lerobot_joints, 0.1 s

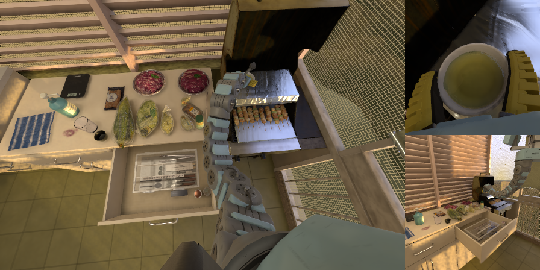R joints 65 12 -15 21 -51 -24 -156, 460 -659 1003, 2 -82 -57, -100 -3 0, 83. Torso joints 455. Base. Camera 257 -42 1619, 24 -27 -93, -75 -67 0
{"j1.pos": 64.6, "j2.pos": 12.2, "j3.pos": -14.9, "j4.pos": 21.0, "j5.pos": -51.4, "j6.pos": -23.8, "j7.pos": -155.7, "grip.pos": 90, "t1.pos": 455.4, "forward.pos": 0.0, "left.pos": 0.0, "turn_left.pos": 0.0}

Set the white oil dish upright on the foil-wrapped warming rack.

{"j1.pos": 70.5, "j2.pos": 12.7, "j3.pos": -15.3, "j4.pos": 19.9, "j5.pos": -49.7, "j6.pos": -22.7, "j7.pos": -156.0, "grip.pos": 62, "t1.pos": 455.1, "forward.pos": 0.0, "left.pos": 0.1, "turn_left.pos": 0.0}
